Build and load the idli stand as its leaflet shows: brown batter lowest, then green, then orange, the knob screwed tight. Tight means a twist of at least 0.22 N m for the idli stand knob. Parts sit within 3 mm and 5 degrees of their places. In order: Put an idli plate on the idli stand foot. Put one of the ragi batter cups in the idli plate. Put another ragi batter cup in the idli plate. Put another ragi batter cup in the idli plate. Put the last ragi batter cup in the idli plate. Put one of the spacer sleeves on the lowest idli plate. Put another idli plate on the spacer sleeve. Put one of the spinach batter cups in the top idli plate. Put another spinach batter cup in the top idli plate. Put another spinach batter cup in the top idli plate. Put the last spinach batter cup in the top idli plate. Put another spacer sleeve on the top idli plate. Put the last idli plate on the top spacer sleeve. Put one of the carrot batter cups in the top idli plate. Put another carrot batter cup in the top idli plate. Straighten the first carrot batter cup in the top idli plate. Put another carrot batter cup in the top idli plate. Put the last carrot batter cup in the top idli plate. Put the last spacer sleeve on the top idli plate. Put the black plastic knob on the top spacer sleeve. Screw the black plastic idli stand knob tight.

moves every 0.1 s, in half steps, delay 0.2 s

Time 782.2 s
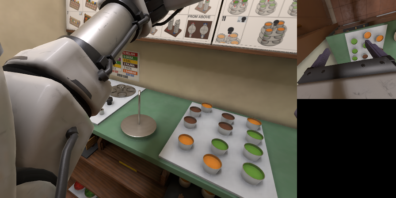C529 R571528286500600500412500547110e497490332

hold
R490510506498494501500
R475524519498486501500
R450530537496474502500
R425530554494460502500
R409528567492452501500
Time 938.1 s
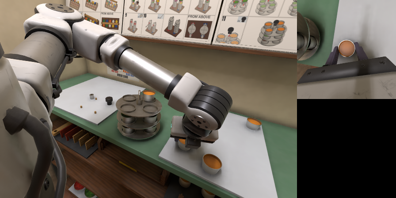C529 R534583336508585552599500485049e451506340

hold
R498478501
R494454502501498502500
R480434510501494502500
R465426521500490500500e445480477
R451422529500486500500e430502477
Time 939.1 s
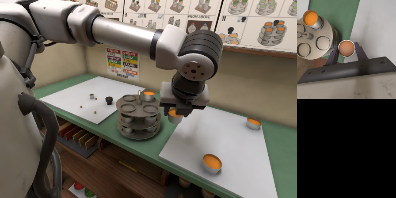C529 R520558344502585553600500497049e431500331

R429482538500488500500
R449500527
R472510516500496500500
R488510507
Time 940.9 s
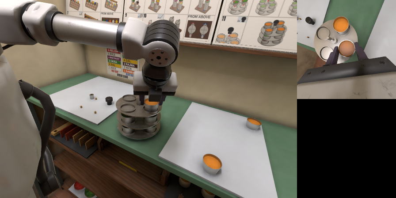C529 R505559352497585553600500506049e417503323

hold
hold
R499500498
R498500494
hold
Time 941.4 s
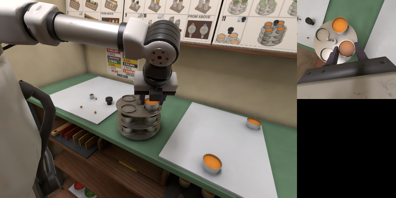C529 R505559353497585553600500506049e417503323

R497502499
hold
R500502500
hold
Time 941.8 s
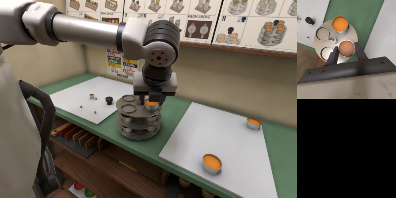C529 R504559352497585553600500506049e416503322

hold
R500502500500500500510
R500502500500500500509
hold
hold
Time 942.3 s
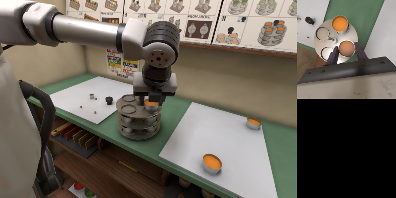C529 R504559352497585553600500506049e416503323

hold
hold
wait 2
R501480502
R500460504500502500500
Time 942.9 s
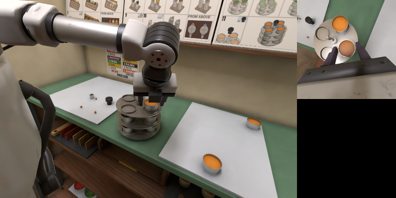C529 R504559352497585553600500506058e416503323

R498450516500510500500
R498450531500518500503
R497462545500524500500
R493480552500528500500
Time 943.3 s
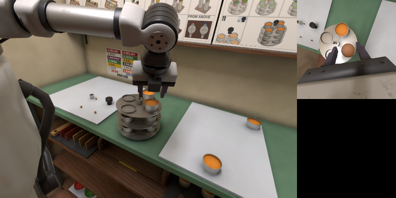C529 R504551354500585553600500501058e415501321

R494504559500530500500
R494522559502530499500
R497530545502522499500
R497526525500514500500
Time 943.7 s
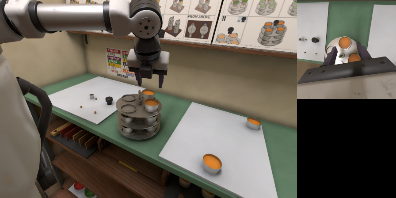C529 R503549366511585552598500480061e410506317

R500516511
hold
hold
hold
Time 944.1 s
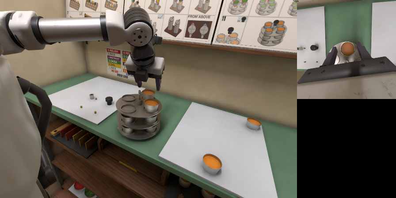C529 R503553371515585550596500471061e407512317

hold
R499510498
R499522498
R500526500
R500524500
R500516500
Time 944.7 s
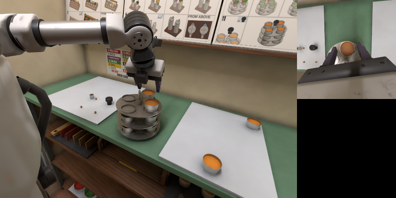C529 R502556371515585551596500471061e407514317

R500508500
R500504500
hold
hold
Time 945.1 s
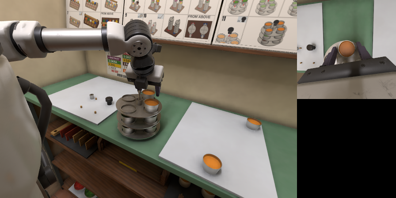C529 R502559371515585550596500471061e407515317

R500500500500500500479
hold
hold
hold
hold
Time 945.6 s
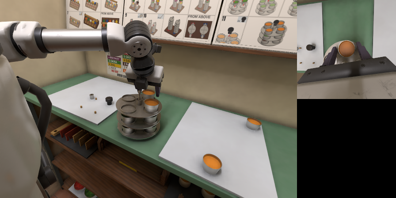C529 R502560371515585550596500471051e407515317

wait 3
R500496500
R500492500
R502494499
hold
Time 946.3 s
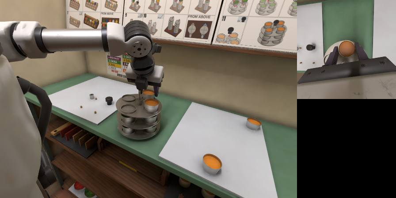C529 R502559371515585550596500471051e407515317

R502500499
R501500497
R501502497
R502504499
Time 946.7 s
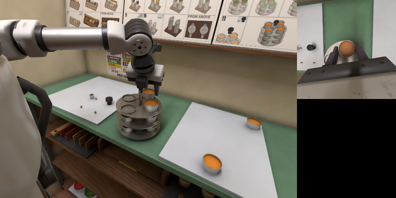C529 R503559371515585550596500471051e407514318

R500506500
R500504500
hold
hold
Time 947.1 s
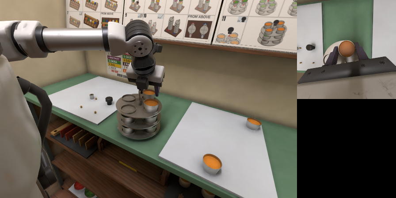C529 R503559371515585550596500471051e407515318

R500500500500500500510
R500500500500500500507
hold
hold
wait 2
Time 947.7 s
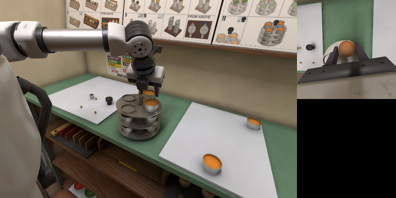C529 R503560371515585551596500471055e407515318

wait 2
R502480499
R510462498500502500500
R535468496500510500500
R568486496500516500500
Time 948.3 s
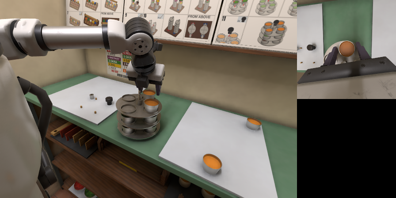C529 R504555370516585550596500470058e408513318

R599502494500524500500
R619514490500528500500
R627520487500532500500
R627524489500532500509
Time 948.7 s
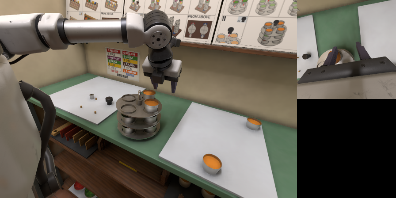C529 R520554369522585548590500457058e416511325

R627528489502532499500
R627530489502532499500
R627530489499532498500
R627532489499532498500
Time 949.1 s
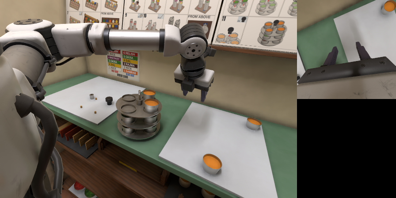C529 R552561367534585540576501435066e442515340

R627532489501532497500
R625532490502532499500
R626530492500530500500
R625528494499530498500
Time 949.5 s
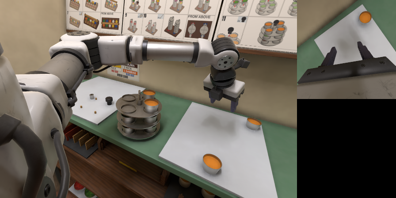C529 R580568365542585531558501419067e465520345

R613524497499528498500
R597520499502524499500
R568518503502516499500
R539516506501508497500
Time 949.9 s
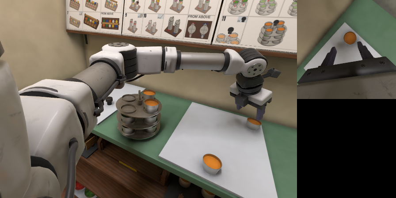C529 R605573364548585521540500408067e487525344

R516510507499504498500
hold
hold
hold
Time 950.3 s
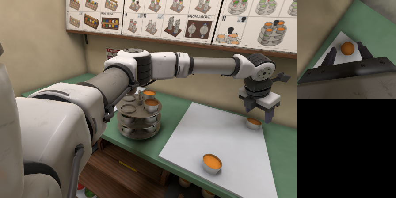C529 R610575364549585519536500407067e492527343

hold
R500516500
R499532498
R499536498
R500530500
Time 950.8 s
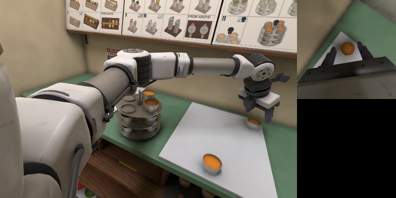C529 R610577364549585519536500407067e492529343

R500520500
R500510500
R500504500
hold
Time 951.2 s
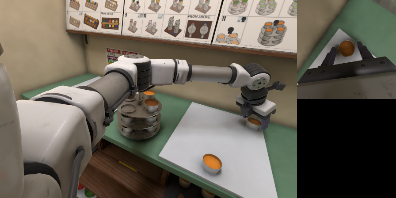C529 R610583364549585519536500407067e491531343

R500500500500500500474
hold
hold
hold
hold
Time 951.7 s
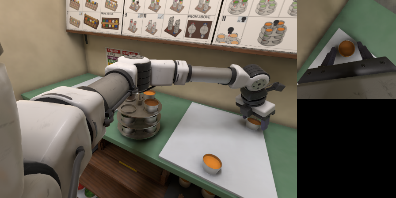C529 R610583364549585519536500407058e492531343

hold
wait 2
R495478498
R483456496
R452446494500502500500
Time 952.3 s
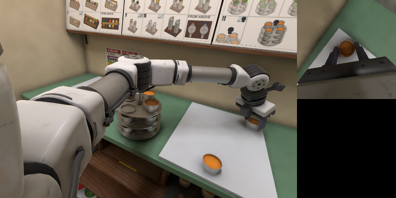C529 R610583364549585519536500407051e492531343

R422450489500504500500
R396452484500504500500
R382454481500506500500
R378456481
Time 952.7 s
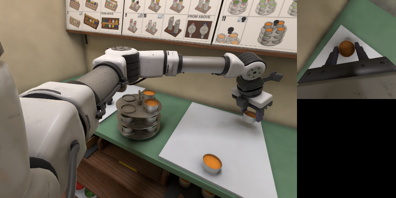C529 R600573363550585519535500406051e481526345

R375458480498506501500
R375460480498506501500
R375462480499506503500
R375464480501506502500
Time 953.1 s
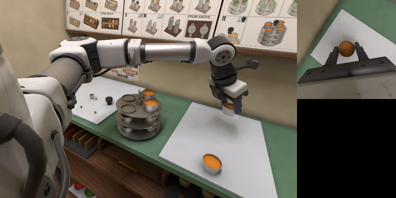C529 R570562358551584517531500405051e448521342

R374466482500506500500
R372468483498506501500e389516439
R374468482498506501500
R372472483498506501500
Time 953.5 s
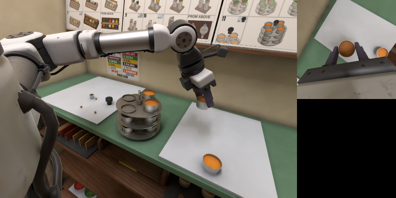C529 R543555354551585515527501404051e422522331

R370476484500506500500
R369484486500506500500
R372492488499508503500
R379506493499508503500
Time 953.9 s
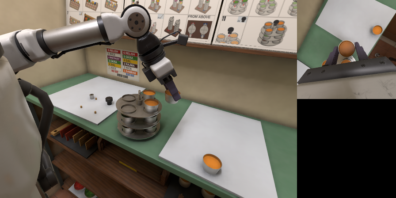C529 R515549350552584513523501403051e401528312

R392518501500506500500
R427528506500504500500
R459534506498504501500
R483524505
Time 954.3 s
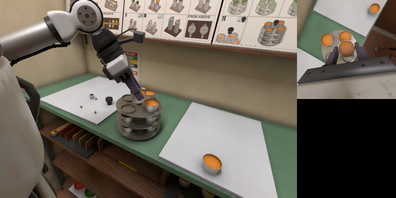C529 R490551349552585511519501402051e390537295

R494508502
hold
hold
hold
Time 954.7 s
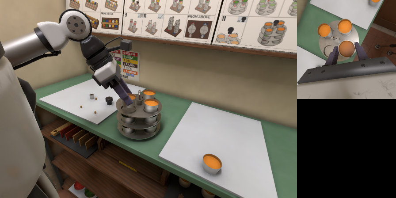C529 R487555349552585509517500401051e390539294

R501514497
R501528497
R499524498
R500510500
R500502500
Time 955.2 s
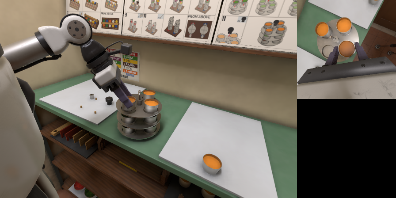C529 R487558349552585509517500401051e390541293

hold
hold
R500500500500500500510
R500500500500500500507
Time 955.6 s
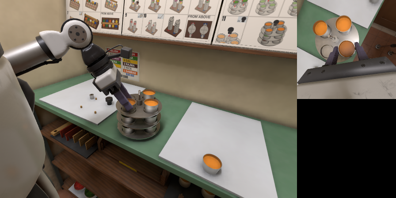C529 R487559349552585509517500401051e390542293

hold
hold
hold
hold
hold
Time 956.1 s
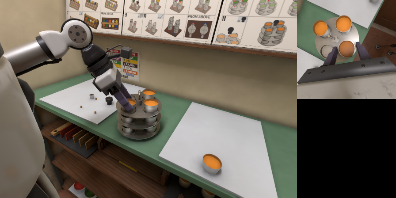C529 R487559349552585509517500401058e390542293

hold
R502480499
R505462496
R521464483500504500500
R541476468500506500500
R562488457500508500500
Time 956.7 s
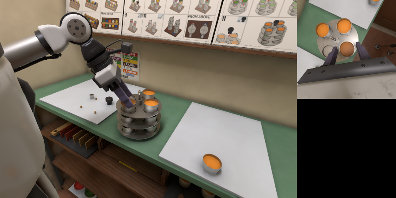C529 R488554348552585509517500401058e390538295

R578500449500512500508
R585510448500514500500
R585518450500512500500
R585524450499512498500
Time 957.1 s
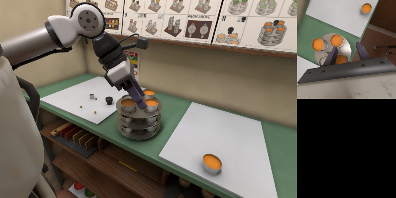C529 R503552338552585505509500400058e395534304

R584528451499514498500
R582532452500514500500
R581534454500512500500
R581536454499512498500
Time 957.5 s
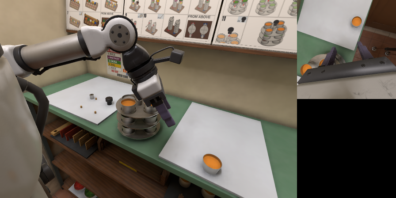C529 R521558328552585500500500400066e406532318

R579540455499514498500
R574544459501514497500e575514551
R565544465502510499500e570520545
R546540475500506500500e549518530
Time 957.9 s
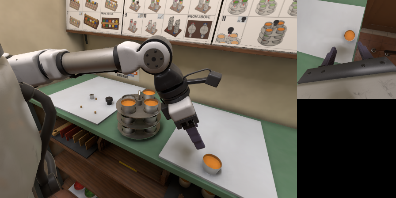C529 R537565319552585495491500400066e418531328

R525534488500504500500
R509520496
hold
hold
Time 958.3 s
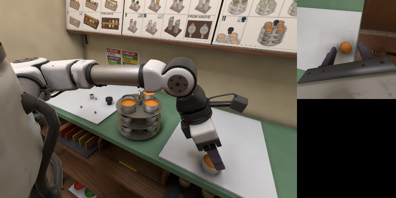C529 R548575313552585492485500401066e430535335

hold
hold
R503514507
R505530513
R504536509
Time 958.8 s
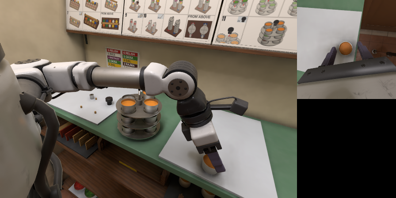C529 R548575313552585492485500401066e430536335

R502532504
R500522500
R500510500
R500504500
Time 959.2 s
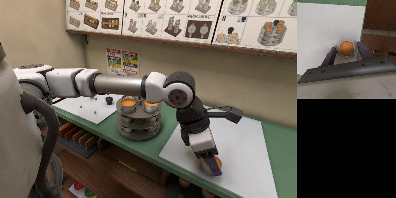C529 R549583315552585492485500401066e430540335

hold
R500500500500500500474
hold
hold
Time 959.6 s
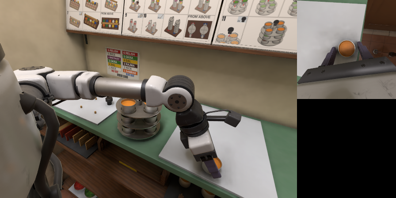C529 R549584315552585492485500401066e430540335

hold
hold
hold
hold
